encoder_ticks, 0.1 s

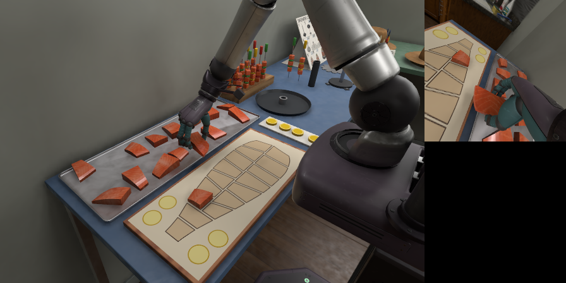R joints 1 44 -7 104 -117 -49 44, 494 66 82, 1 0 -100, 18 98 1, 44, tips 15 15 124, 23 73 125, 6 75 125, -10 41 61, -21 40 55. Torso joints 779. Base. Camera 21 580 571, 51 -64 -57, -77 -63 2
2059,2551,1966,3233,712,1488,2546,44,15,15,124,23,73,125,6,75,125,-10,41,61,-21,40,55,779,0,0,2048

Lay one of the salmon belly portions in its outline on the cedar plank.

2136,2510,1936,3337,698,1461,2433,29,15,19,124,23,71,125,6,73,125,-10,41,61,-21,40,55,779,0,0,2048
